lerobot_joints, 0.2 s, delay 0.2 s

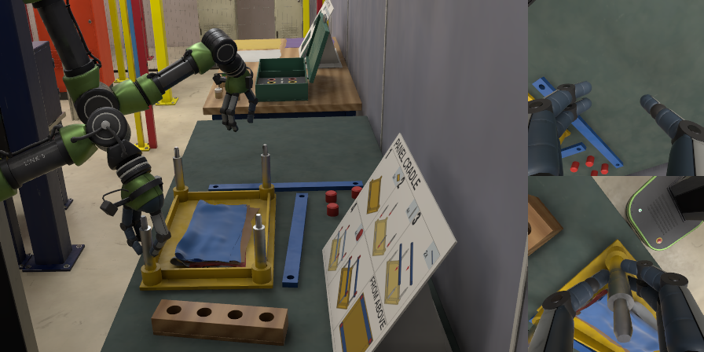R joints -22 -19 126 -31 -84 -126, 367 -160 90, -2 2 -100, -83 56 3, 12, tips 0 -15 144, 12 14 146, -12 14 146. L joints 26 7 107 -19 -79 -152, 490 456 132, 0 0 -100, 56 83 -1, 60, tips 0 39 145, 12 -38 146, -12 -38 147. Torso joints 717. Base. Camera 671 -1145 668, -7 91 -40, 100 6 -4
{"right_j1.pos": -22.5, "right_j2.pos": -19.4, "right_j3.pos": 126.2, "right_j4.pos": -31.4, "right_j5.pos": -83.8, "right_j6.pos": -126.4, "right_grip.pos": 9, "right_thumb_x.pos": 0.0, "right_thumb_y.pos": -14.8, "right_thumb_z.pos": 144.4, "right_index_x.pos": 11.5, "right_index_y.pos": 14.2, "right_index_z.pos": 145.9, "right_middle_x.pos": -11.5, "right_middle_y.pos": 14.1, "right_middle_z.pos": 146.3, "left_j1.pos": 25.6, "left_j2.pos": 6.7, "left_j3.pos": 107.5, "left_j4.pos": -19.0, "left_j5.pos": -79.0, "left_j6.pos": -152.2, "left_grip.pos": 48, "left_thumb_x.pos": 0.0, "left_thumb_y.pos": 39.3, "left_thumb_z.pos": 145.5, "left_index_x.pos": 11.5, "left_index_y.pos": -37.8, "left_index_z.pos": 146.5, "left_middle_x.pos": -11.5, "left_middle_y.pos": -38.3, "left_middle_z.pos": 146.7, "t1.pos": 716.8, "forward.pos": 0.0, "left.pos": 0.0, "turn_left.pos": 0.0}

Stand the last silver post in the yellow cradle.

{"right_j1.pos": -22.4, "right_j2.pos": -19.5, "right_j3.pos": 125.1, "right_j4.pos": -31.4, "right_j5.pos": -82.7, "right_j6.pos": -125.8, "right_grip.pos": 0, "right_thumb_x.pos": 0.0, "right_thumb_y.pos": -0.9, "right_thumb_z.pos": 138.4, "right_index_x.pos": 11.5, "right_index_y.pos": 2.3, "right_index_z.pos": 140.9, "right_middle_x.pos": -11.5, "right_middle_y.pos": 2.0, "right_middle_z.pos": 141.5, "left_j1.pos": 25.6, "left_j2.pos": 6.7, "left_j3.pos": 107.4, "left_j4.pos": -19.0, "left_j5.pos": -79.0, "left_j6.pos": -152.2, "left_grip.pos": 48, "left_thumb_x.pos": 0.0, "left_thumb_y.pos": 39.6, "left_thumb_z.pos": 145.5, "left_index_x.pos": 11.5, "left_index_y.pos": -38.8, "left_index_z.pos": 146.3, "left_middle_x.pos": -11.5, "left_middle_y.pos": -38.6, "left_middle_z.pos": 146.7, "t1.pos": 716.7, "forward.pos": 0.0, "left.pos": 0.0, "turn_left.pos": 0.0}
